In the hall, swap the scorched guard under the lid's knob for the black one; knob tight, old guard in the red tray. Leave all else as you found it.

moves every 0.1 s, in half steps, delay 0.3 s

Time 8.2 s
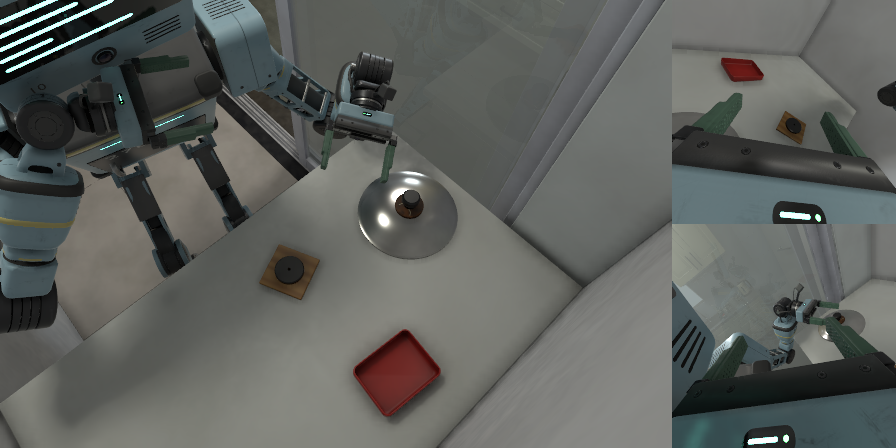C562 R443639380587523544537529412110e368681309 L505689375483527405403476511110e494743456

hold
B501498503
B504494510
B509489520
B513483529
B517477538
B521474545
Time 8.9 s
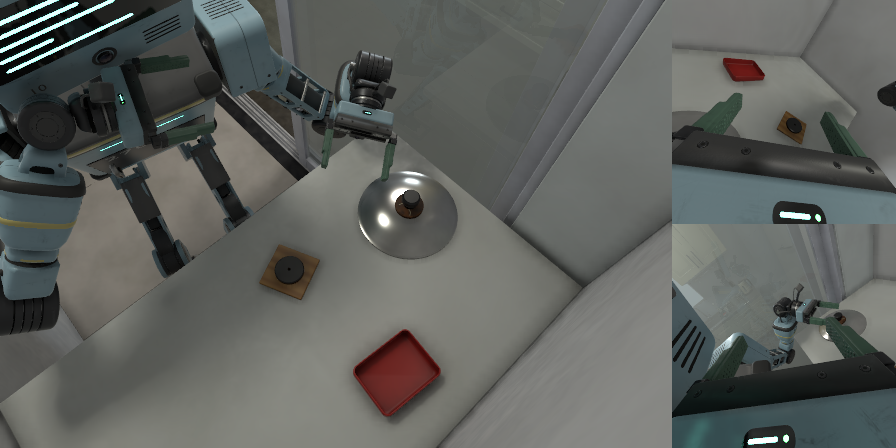C562 R443638380586523546539529412110e369681308 L506689377485527405403476509110e493743456

B524471551
B525468555
B527466559
B527466560
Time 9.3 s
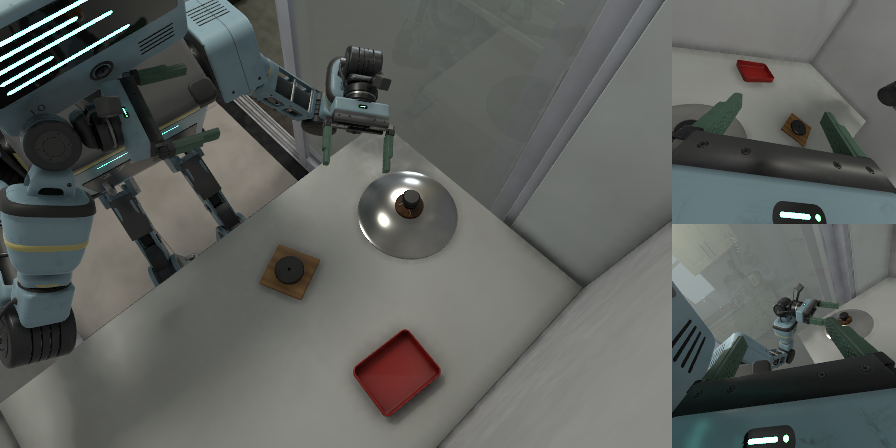C562 R444638377581523554547529417110e379681296 L507689380494527404403476499110e486743458

B527467559
B526468556
B524470553
B521473547
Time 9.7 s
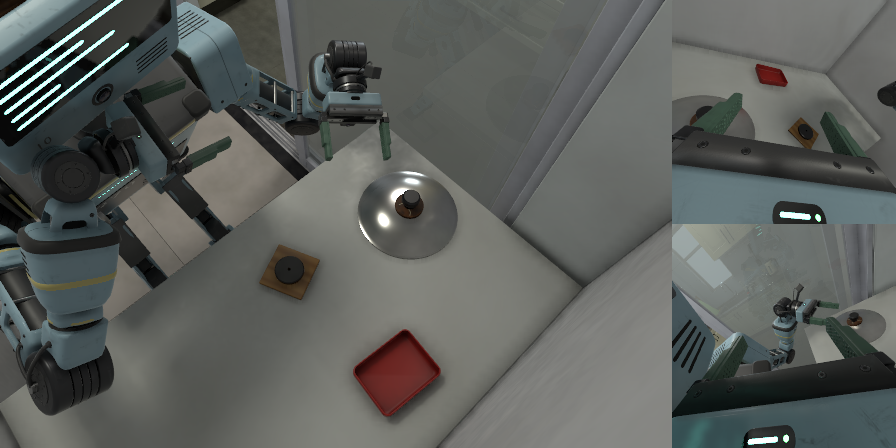C562 R447639370569523569563529428110e396681281 L508689385513527405405476480110e473743459

B518477540
B514482532
B510487523
B506492513
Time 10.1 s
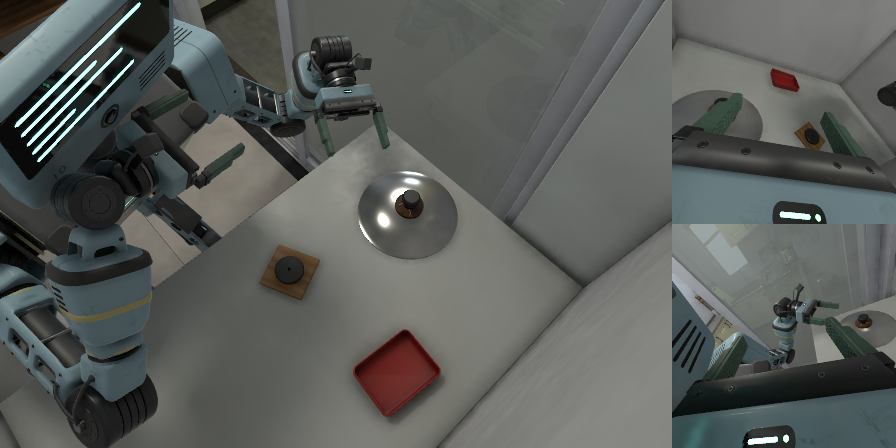C562 R451639366557523579573529438110e415681270 L508689391528527408409476465110e462743457

hold
hold
hold
hold
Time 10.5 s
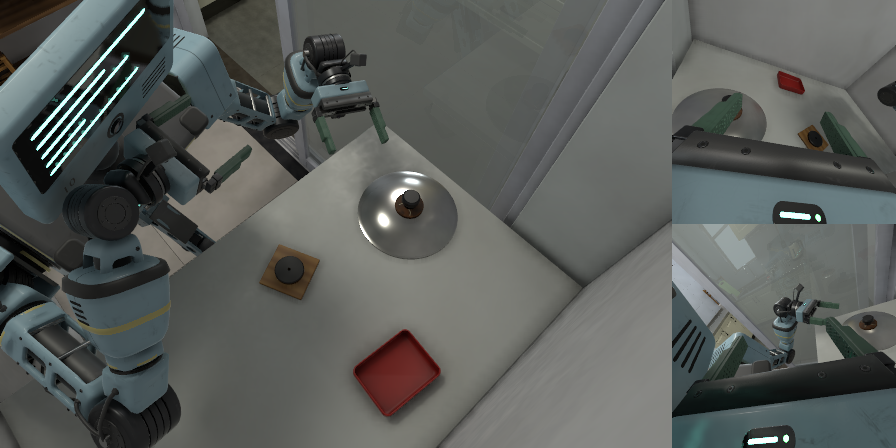C562 R452639365552523582577529443110e424681265 L508689392533527410411476460110e457743456

hold
R516518498500502506493 L507504495512506487500
R533538498498504511480 L512510493526512473493
R554560497496508519500 L522514490540520459500
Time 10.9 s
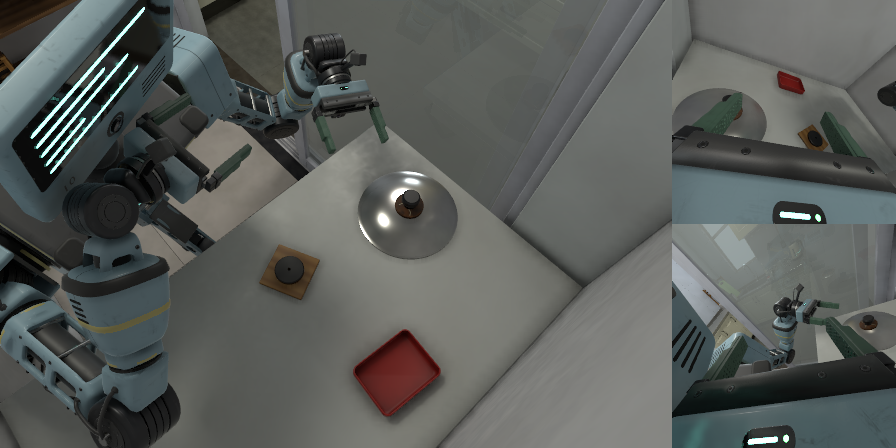C562 R452639365553523582577529443110e424681265 L508689393533527410411476460110e457743456

R568574493496510523485 L527518486553530448488
R574584493497512527500 L531520486561540441500e558428536
R577590494497514527485 L533522485563546440495e560422529
R579590494497514527500 L533522485562554442500e559418520
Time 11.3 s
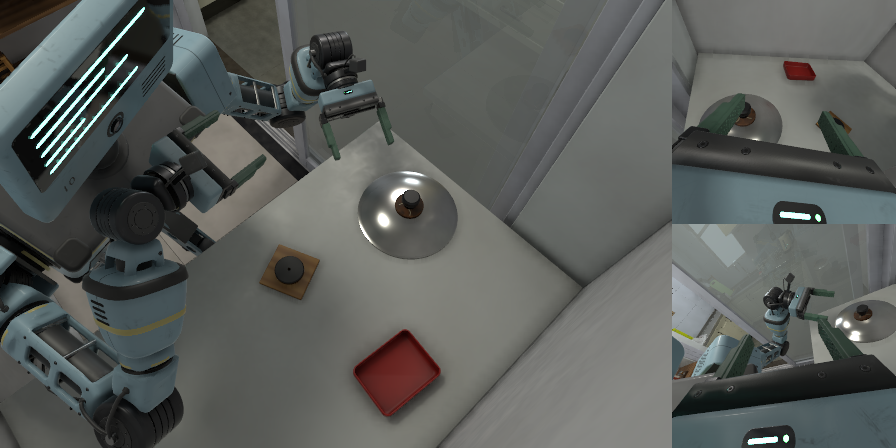C562 R461648364553530579571536439083e424685266 L512692391531540414405507469098e462738461

R581590493497514527484 L534522487561560447494e559418508
R581590493495516526500 L534520489560566450500e557426491
R580590491495518526484 L534518487558570455495e554436473
R578588492497520525500 L532518488554574462500e552448457
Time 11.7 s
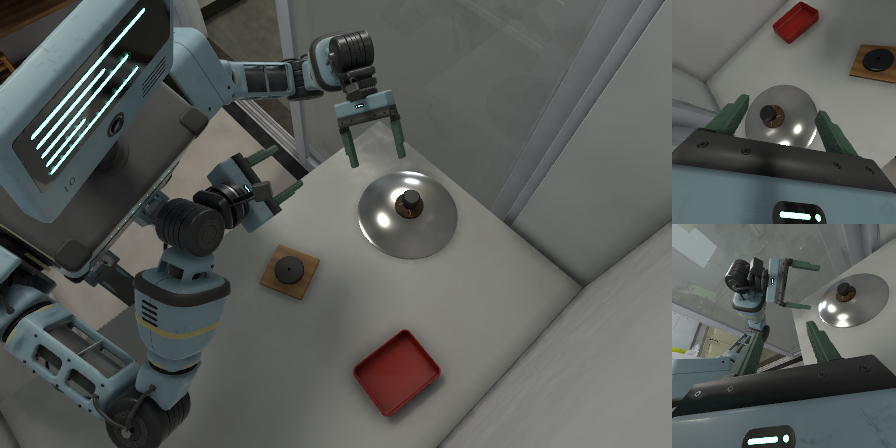C562 R478667363553542574556548432054e424693268 L519696387525566429416551518087e475721467

R580590491496520523485 L532520488554580467495e549456447
R579588494496520523500 L532522488551584472500e544462441
R581588493495520521490 L532520488549586477494e540464436
R578588496496520519500 L532522488546588485500e535462440
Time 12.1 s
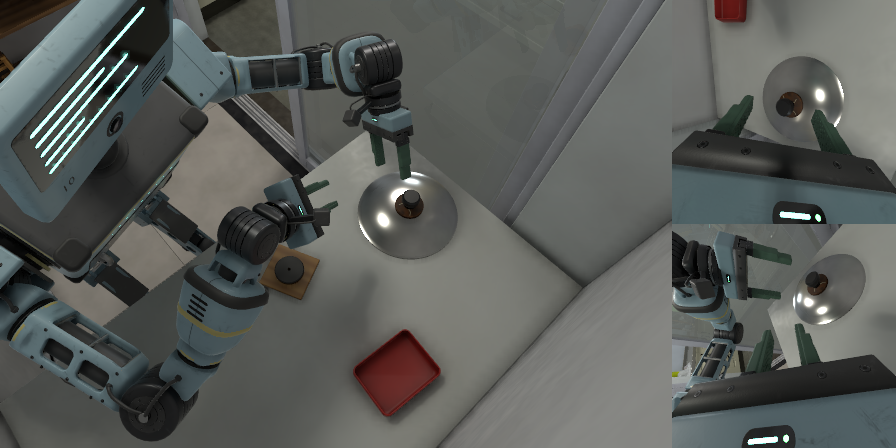C562 R496688362553555565536555424024e426697273 L526700385517586452460551576077e487707462

R575590501496520517495 L532524488544590492496e530450450
R565590514498514511500 L531530491540588498500e526440460
R554584524498508507500 L527536492535580502500e518448468
R539564524 L518540496522554502500e510468481
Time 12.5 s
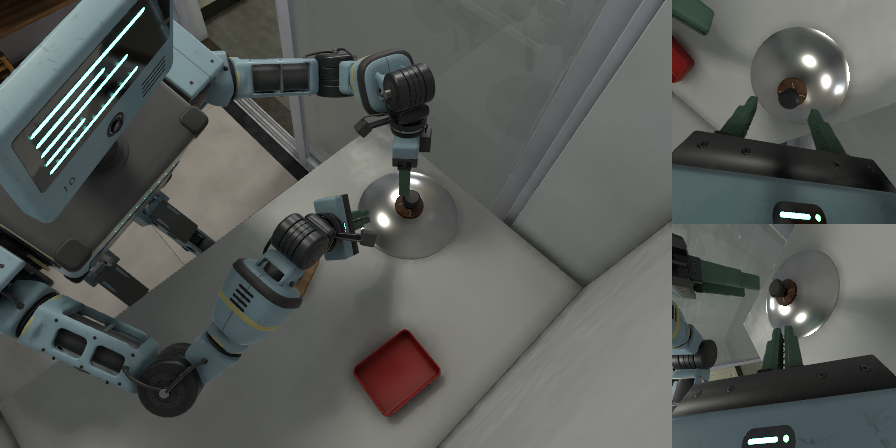C562 R513707361552565556516556419000e430700282 L533705382507597479525519595067e496699449

R525542521 L507536497511528502500e502488495
R511520513 L503522501e500494504
Le500496504
hold
